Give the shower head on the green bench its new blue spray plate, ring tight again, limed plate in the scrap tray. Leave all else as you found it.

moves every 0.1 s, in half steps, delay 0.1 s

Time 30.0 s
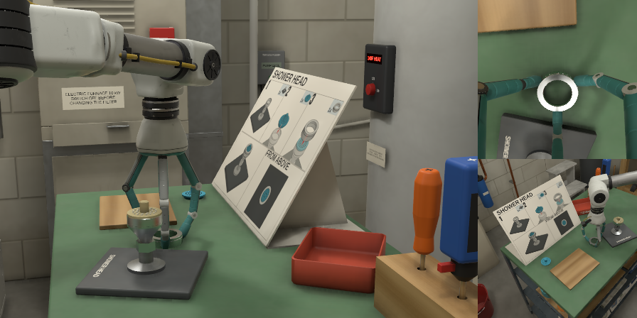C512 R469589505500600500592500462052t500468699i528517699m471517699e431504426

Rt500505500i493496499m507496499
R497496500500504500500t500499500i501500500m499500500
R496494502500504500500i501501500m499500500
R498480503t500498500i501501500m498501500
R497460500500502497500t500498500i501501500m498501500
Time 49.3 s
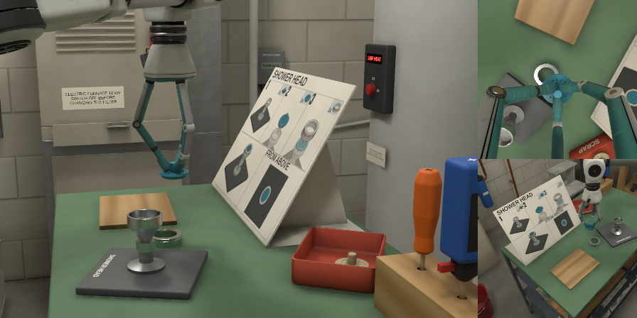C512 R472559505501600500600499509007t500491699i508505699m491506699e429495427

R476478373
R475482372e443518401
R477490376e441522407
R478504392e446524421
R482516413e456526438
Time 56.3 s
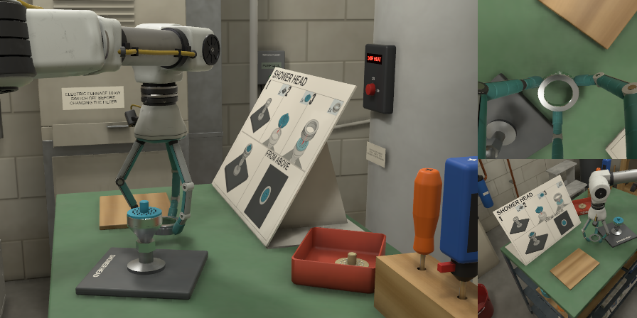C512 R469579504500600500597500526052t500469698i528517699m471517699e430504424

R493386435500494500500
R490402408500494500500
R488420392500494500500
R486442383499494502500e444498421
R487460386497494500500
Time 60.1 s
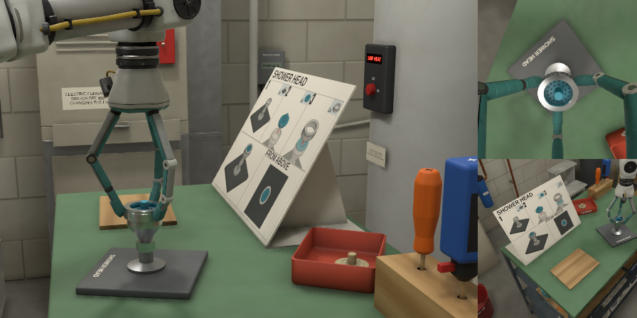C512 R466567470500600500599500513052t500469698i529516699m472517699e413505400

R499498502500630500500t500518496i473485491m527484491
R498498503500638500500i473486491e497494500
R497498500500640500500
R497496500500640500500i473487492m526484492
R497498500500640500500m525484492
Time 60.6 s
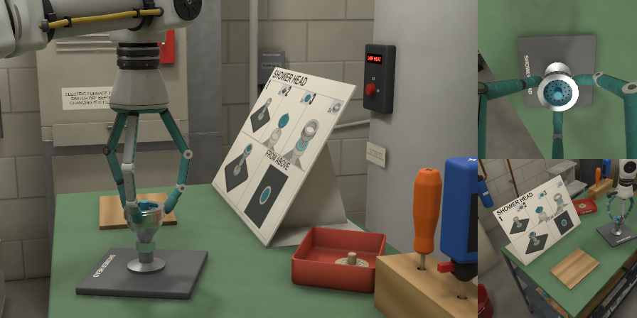C512 R466567470500600500564500424052t500468699i529516699m472517699e413504400

R497498500500640500500e495496496
R497498500498640499500t500518496i474487492
R497496500498640499500
R497496500500640500500e497492500
R497496500500640500500
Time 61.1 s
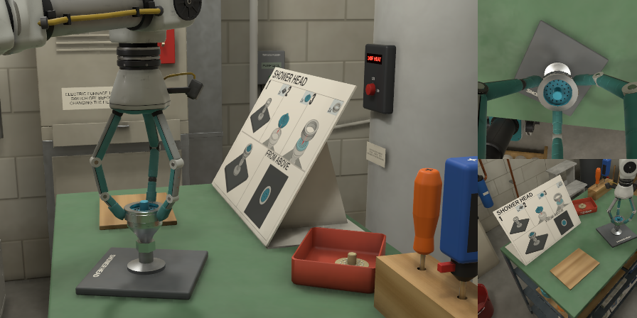C512 R467567470500600500466500406052t500468699i528516699m472516699e412502400

R497496500500640500500
R496498502500640500500
R496496502500640500500e497496498
R496496502500640500500
R496496502498640499500
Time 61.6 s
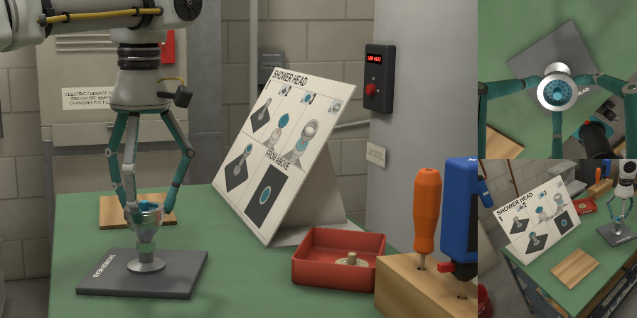C512 R467567470500600500402500482052t500468699i528516699m472516699e412501400

R496496502498640499500e497492500
R496496502500640500500
R496496502500640500500t500514497i480491495m519489495
R498496503500640500500t500505499i493497499m507496499
R498496503500624500500t500499500i501500500m499500500e499492502
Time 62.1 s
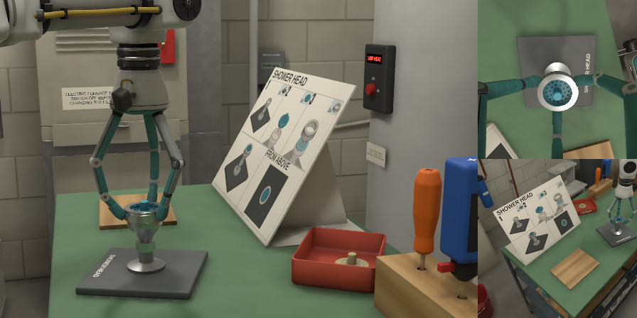C512 R467567470500600500436500576053t500468699i529516699m471516699e412500400

R498496503500548500500t500499500i501501500m499501500
R499496502500458500500t500499500i501501500m498501500
R497498500500392500500t500499500i501502500m498501500
R499498502500366500500t500496500i503502500m496502500e501512496
R497498500500362500500t500496500i503502500
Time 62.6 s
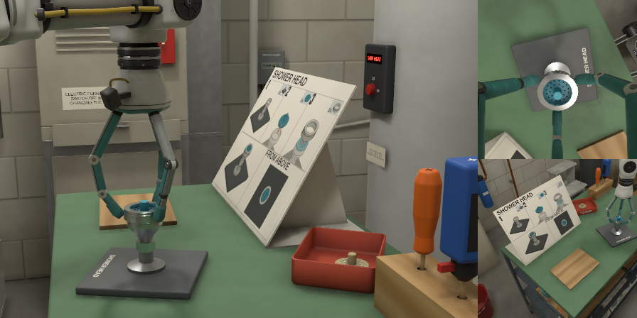C512 R467567470500600500421500561060t500464699i532518699m468518700e412500400

R496498502498360499500
R496498502498360499500e501510498
R499498502500360500500
R497496500500360500500
R497496500500360500500e500506497
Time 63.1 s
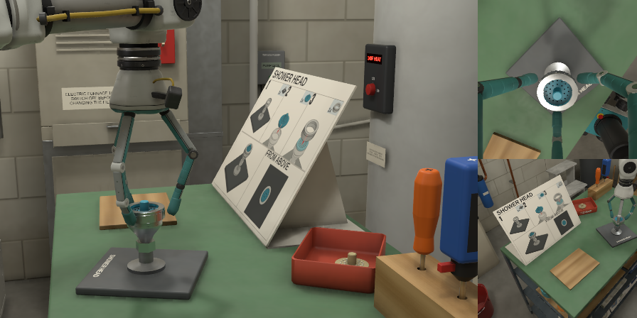C512 R467567470500600500408500462065t500461699i534519699m466519700e412502400

R497496500500360500500
R497498500500360500500
R499500502500360500500
R499498502500360500500e500508497
R496496502500362500500
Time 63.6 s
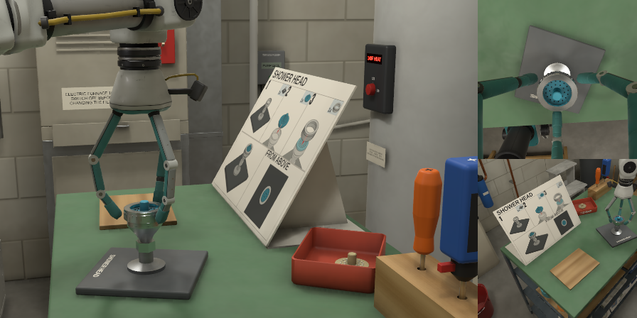C512 R467567470500600500487500401065t500461699i534519699m466519700e413503400

R496494502500362500500
R496496502500360500500
R497498500500360500500e500510497
R497498500500360500500
R499498502500360500500
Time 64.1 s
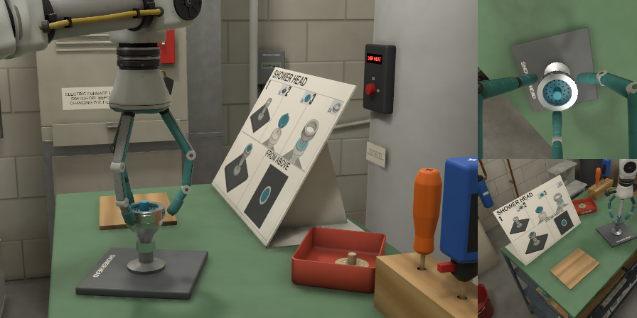C512 R467567470500600500573500431065t500461699i534519699m466519700e413504400

R499498502500360500500e500508497
R499498502500360500500t500502500i498499500m503499500
R496496502500360500500t500504500i496498500m505498500
R496496502500368500500t500504500e498506499
R497498500500406500500t500504500i496498500m504497500
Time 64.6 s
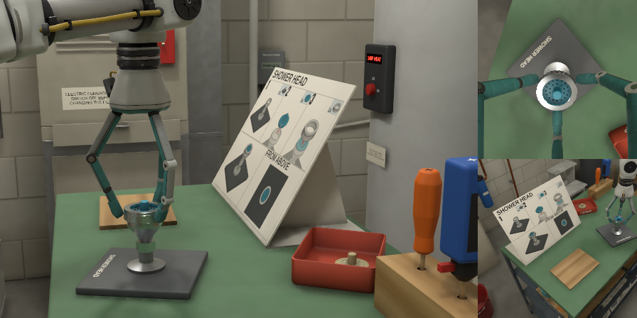C512 R467567470500600500593500538058t500464699i531518699m470518700e413506400

Rt500504500i496497500m504497500
Rt500499500i496497500m501500500
Rt500506499i492494498m510496498
Rt500514497i483489495m519491495
R496498502498508499500t500521495i475485492m526486492
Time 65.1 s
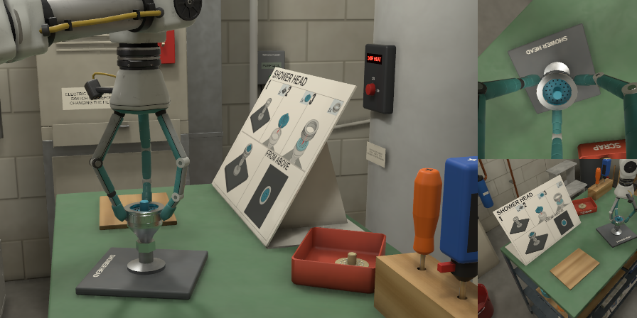C512 R467567470500600500583500556053t500466699i528517699m472516699e413506400

R496498502498546499500
R498496503500590500500
R498496503500624500500
R498496503500636500500t500518496m524485492
R498498503500640500500
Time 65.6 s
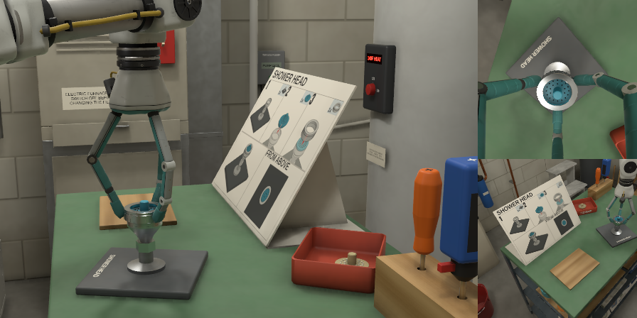C512 R467567470500600500600500497052t500467699i528516699m472516699e413506400

R498498503500640500500
R497496500500640500500
R499496502500640500500
R498496503500640500500
R498496503501640498500
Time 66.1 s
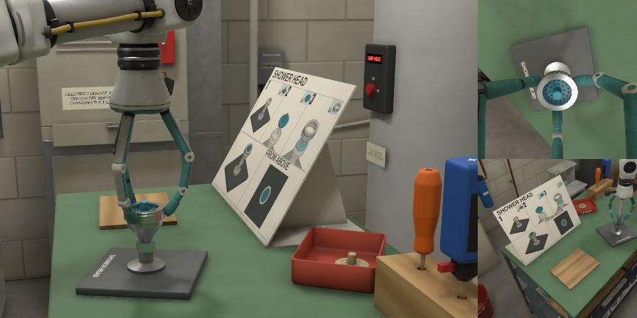C512 R467567470500600500556500417052t500467699i528516699m472516699e414506400

R498496503501640498500
R499496502500640500500
R499498502500640500500
R499498502500640500500
R499496502498640499500
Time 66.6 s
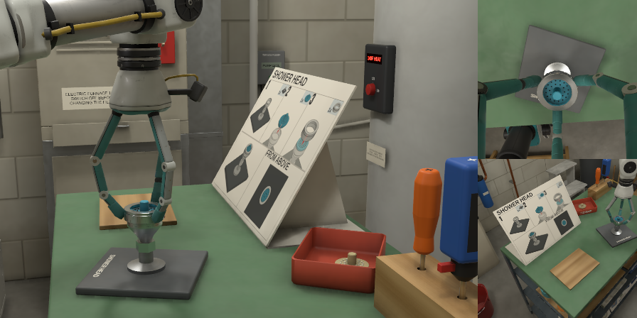C512 R467567470500600500447500415052t500467699i528517699m472516699e414507400

R499496502500640500500
R499496502500640500500
R497496500501640498500
R497496500500640500500
R497496500500640500500
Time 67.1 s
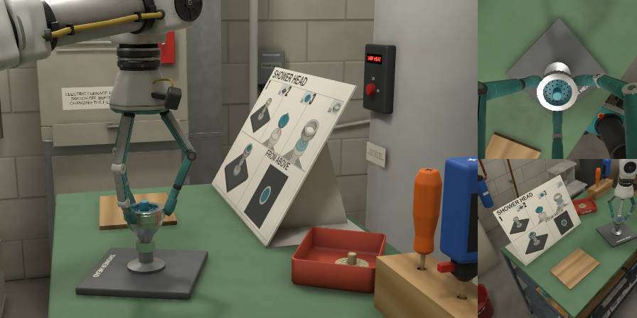C512 R467567470500600500400500503052t500467699i528517699m472516699e414508400

R499498502500640500500
R499498502498640499500t500513497i481489495m519489495
R497496500498640499500t500504499i494496499m506496499
R497496500500626500500t500499500i501500500m499500500
R497498500500548500500t500499500i501501500
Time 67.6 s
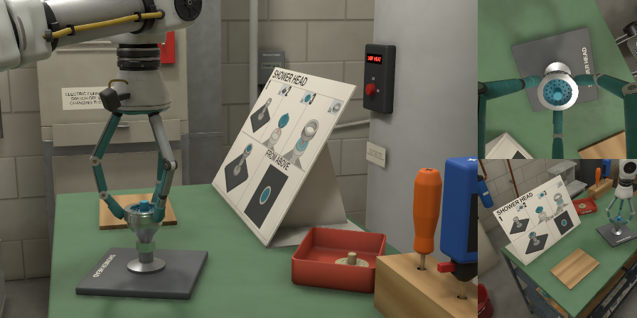C512 R467567470500600500451500587055t500466699i530517699m472517700e414508400

R496498502500458500500t500498500i501501500m498500500
R496498502500392500500t500498500i501501500m498500500
R496496502500366500500t500496500i503501500m497502500
R497496500500362500500i503502500
R499498502500360500500i502501500m497502500
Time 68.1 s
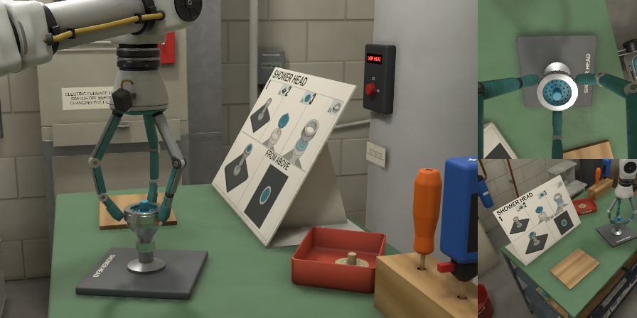C512 R467567470500600500410500543063t500462699i533519699m468519700e414510400

R499498502500360500500t500499501
R498498503500360500500i501500500
R496498502498360499500
R496496502498360499500
R496496502500360500500
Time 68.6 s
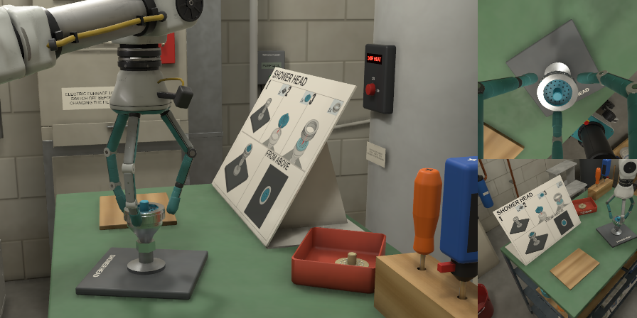C512 R467567470500600500418500443065t500461700i534519699m466520700e415512400

R497496500500360500500
R499498502500360500500e489460495
R497498500500360500500
R497494500500362500500
R496498502502362501500
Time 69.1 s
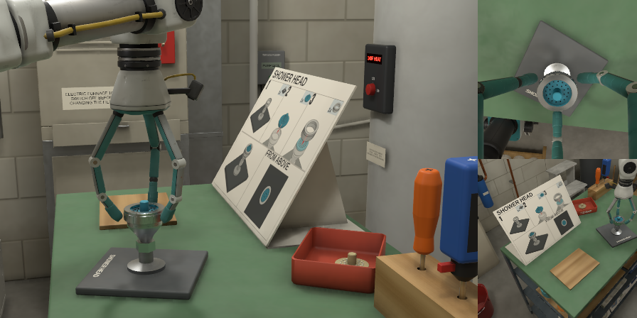C512 R467567470500600499508499400065t500461700i534519699m466520700e414507400

R499498502500360500500
R497498500500360500500
R497496500500360500500
R497498500500360500500
R499498502500360500500
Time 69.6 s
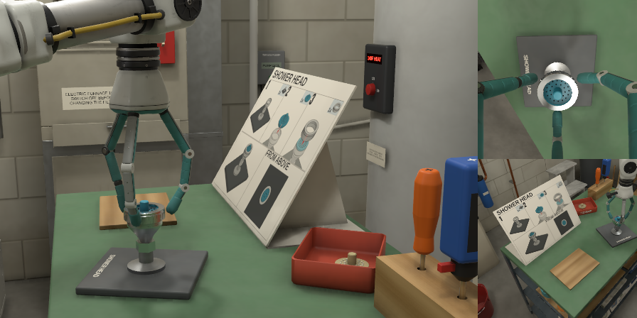C512 R467567470500600500590500457065t500461700i534519699m466520700e414510400

R497498500500360500500t500503500i498499500m503499500
R496496502500360500500t500505500i496498500m504497500
R496498502500368500500t500505500m504497500
R498496503500408500500t500505500i496498500m504497500
R499498502500452500500t500501500i496497500m505498500
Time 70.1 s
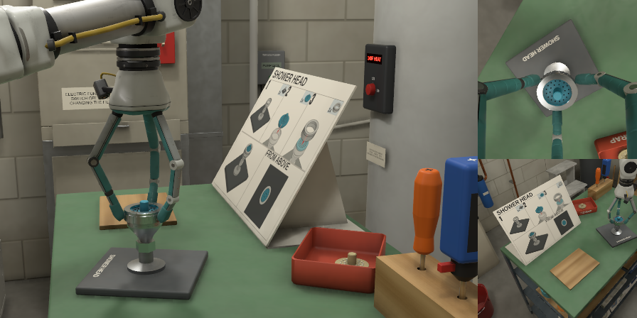C512 R467567470500600500586500551056t500466700i530518699m469517700e415512400

R499496502i496497500m501500500
Rt500508498i492495498m509496498e490458500
Rt500517496i483491495m518491495e490456500
Rt500523494i475486492m526486492
hold
R498496503498508499500t500520495
R498496503498546499500i476485492
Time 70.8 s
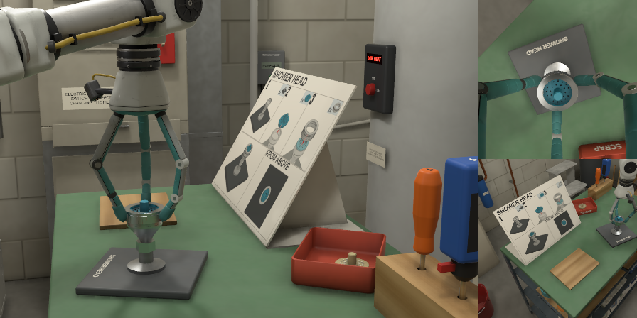C512 R467567470500600500583500556052t500468699i528517699m471516699e415512400

R498496503500590500500
R499496502500624500500
R499496502500636500500e498496499
R499496502500640500500
R499496502500640500500i475487492m523485492
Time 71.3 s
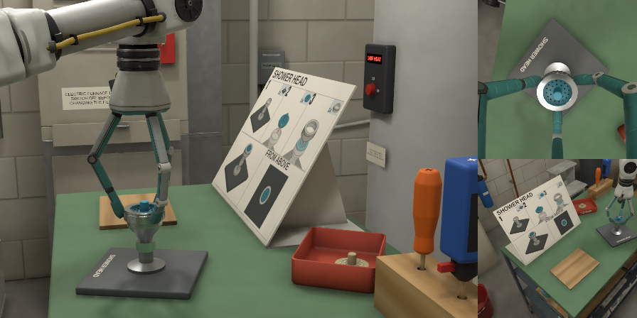C512 R467567470500600500600500497052t500468699i529516699m472516699e415512400

R497496500500640500500
R497496500500640500500e498498499
R496496502500640500500
R496496502500640500500
R497496500500640500500
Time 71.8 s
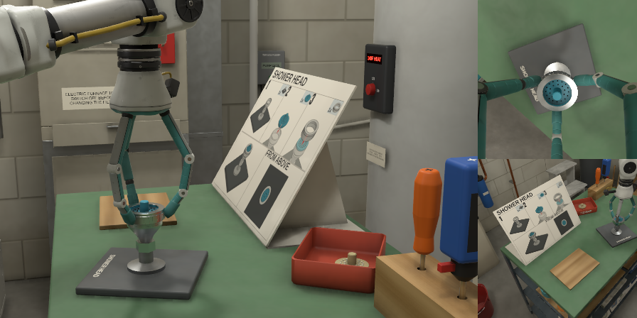C512 R467568470500600500538500407052t500468699i528516699m471516699e415511400

R497496500500640500500e497494498
R497496500498640499500
R496496502498640499500
R496496502500640500500
R496496502500640500500
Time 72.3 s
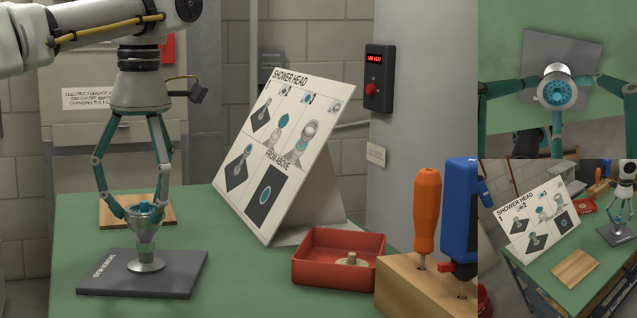C512 R467568470500600500439500421052t500468699i528516699m471516699e414510400

R497496500500640500500m524484492e498496499
R498496503500640500500
R498496503498640499500
R496496502500640500500
R496496502500640500500e497494498
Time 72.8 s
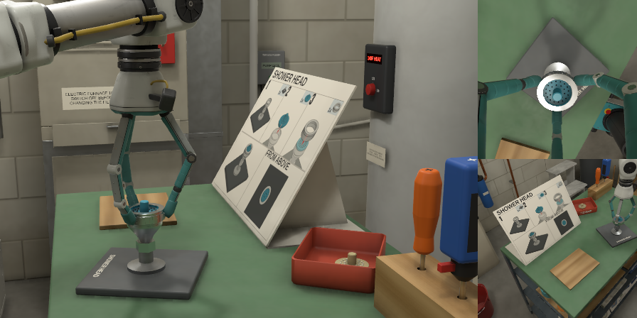C512 R467568470500600500400500503052t500468699i528516699m471516699e414509400

R497496500500640500500t500515497i482489495m518488495
R499496502498640499500t500505499i494497499m506496499
R498496503498626499500t500499500i501500500m499500500
R498496503500548500500t500499500i501501500m499500500
R496496502500458500500t500498500i501501500m498500500
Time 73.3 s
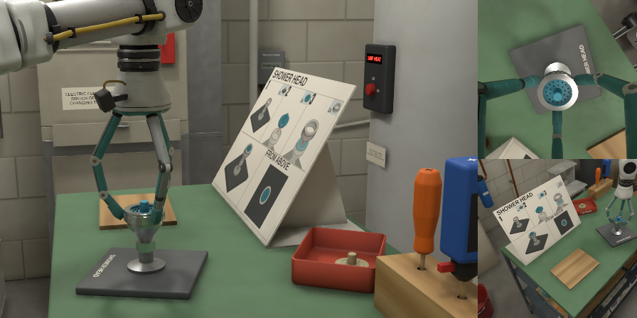C512 R467568470500600500458500591056t500466699i530517699m470517700e414509400

R497498500500392500500t500498500i501501500m498501500e496504495
R497498500500366500500t500496500i503502500m496503500
R497498500500362500500i503502500
R497496500500360500500
R497498500500360500500e498506496
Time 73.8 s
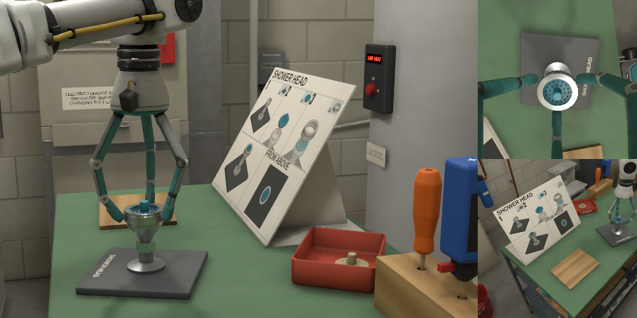C512 R467568470500600500406500534064t500461699i533519699m466519700e414510400

R499496502500360500500m500501500
R498496503500360500500
R498496503500360500500
R496498502500360500500e498502499
R497498500501360498500
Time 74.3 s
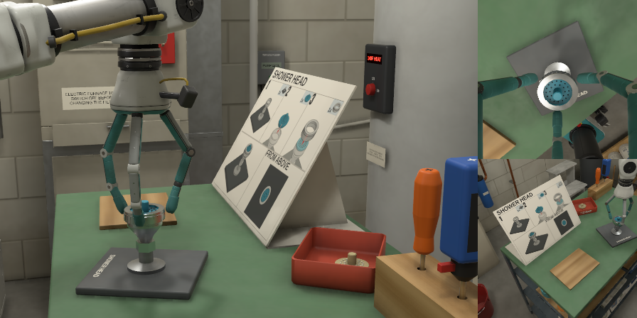C512 R467568470500600500424500435065t500461699i534519699m466520700e415510400

R497498500501360498500
R497498500500360500500
R499498502500360500500
R498496503500360500500e500500500
R496496502500360500500
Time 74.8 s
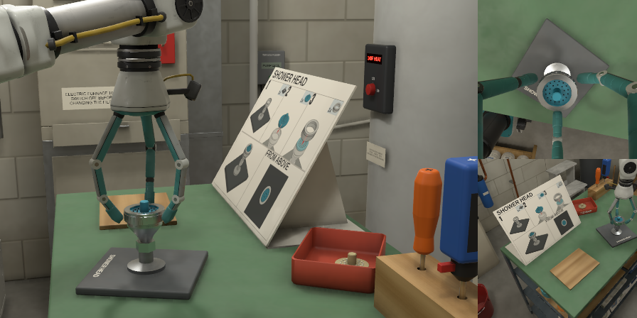C512 R467568470500600500518500402065t500461699i534519699m466520700e415511400

R497496500500360500500
R497498500500360500500
R497498500500360500500
R497496500500362500500e498506496
R496496502500362500500t500502500i498499500m502498500
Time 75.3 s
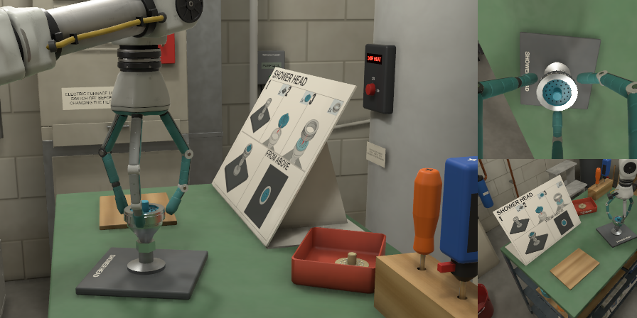C512 R467567470500600500594500467065t500461699i534519699m466520700e415512400

R498498503500360500500t500504500i496498500m504497500
R498496503500368500500t500504500e500500500
R497498500500406500500t500504500i496497500m505498500
Rt500504500i496497500m505498500
R499498502500484500500t500500501i500499500m501500500
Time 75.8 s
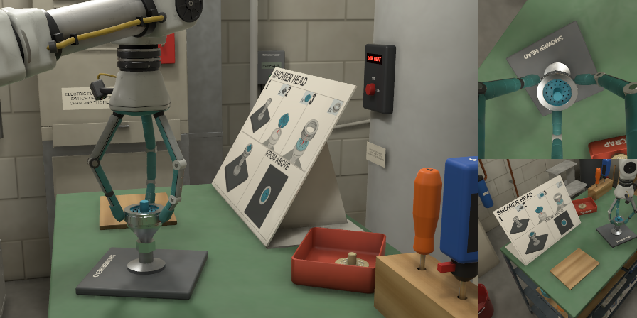C512 R467568470500600500586500550057t500465699i530518699m470517700e415512400

Rt500506499i491494498m509495498
Rt500514497i481489495m519490495
R496496502498508499500t500522494i472484491m527485491
R496496502498544499500t500525493i470482489m530483489
R496496502500586500500i469482489m530482489
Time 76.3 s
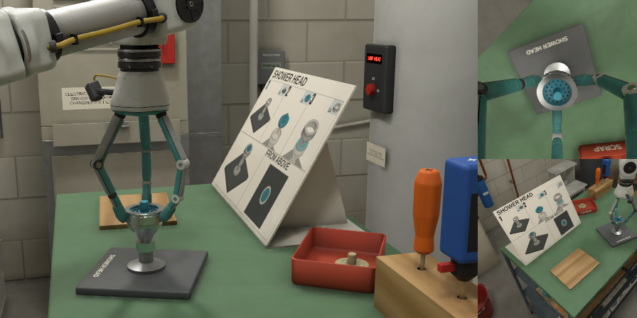C512 R467568470500600500584500554052t500468699i528516699m472516699e415512400

R498496503501616498500
R499496502501628498500
R498496503500630500500e498496499
R498496503500630500500
R498496503500630500500
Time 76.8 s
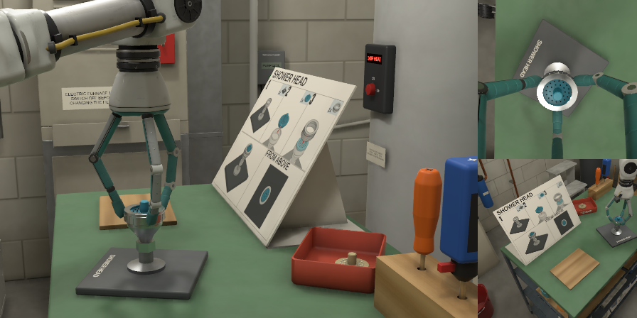C512 R467568470500600500598500481052t500468699i528516699m472516699e415512400

R497496500500630500500
R499496502500632500500e498496499
R499496502500632500500
R498496503500632500500
R497496500500630500500
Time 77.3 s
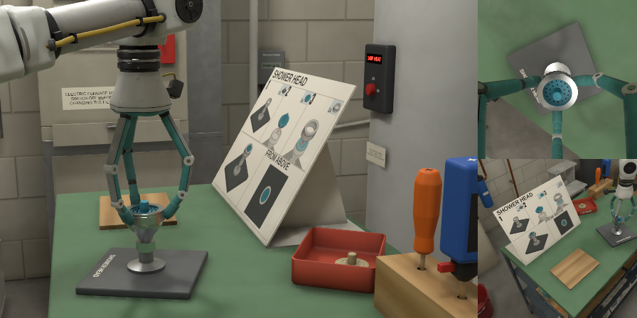C512 R467568470500600500530500405052t500468699i528517699m472516699e415511400

R497496500500630500500
R497496500498630499500e498496499
R499496502498630499500
R499496502500630500500
R497496500501632498500
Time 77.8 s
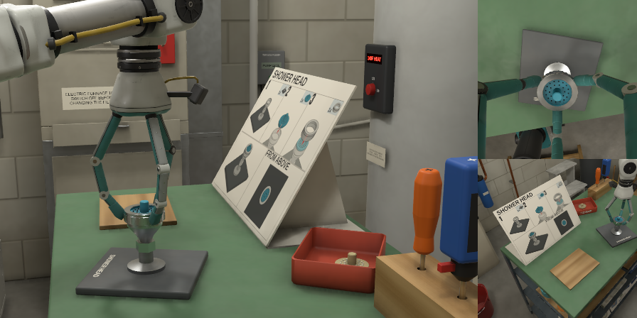C512 R467568470500600500438500422052t500468699i528517699m472516699e414510400

R497496500501632498500e497496498
R496496502500632500500
R497496500500630500500
R497496500500630500500
R497496500500630500500e498496499
